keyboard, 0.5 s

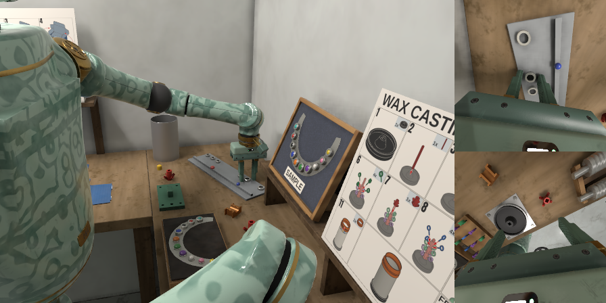R 35 432 253, 0 100 0, -6 0 -100, 110. L 72 552 1080, 0 100 0, -97 0 -24, 31. Base. Camera 1394, 0 39 92, 100 -1 0

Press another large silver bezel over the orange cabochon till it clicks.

L> x31
